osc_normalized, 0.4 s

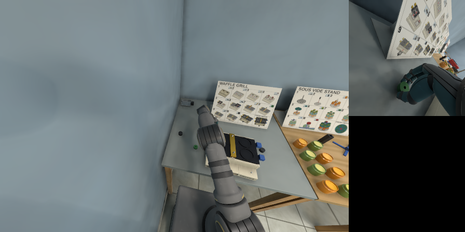R 626 25 19, 0 0 -100, 44 -90 0, 19, tips 12 21 105, 21 53 106, 6 54 105. Base. Camera 20 177 694, 69 15 -71, 21 -98 0

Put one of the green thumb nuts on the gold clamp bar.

[-0.012, -0.243, 0.365, -0.002, 0.000, 0.217, 0.89, 0.000, 0.000, 0.000, 0.000, 0.000, 0.000, 0.000, 0.000, 0.000, 0.000, 0.000, 0.000]
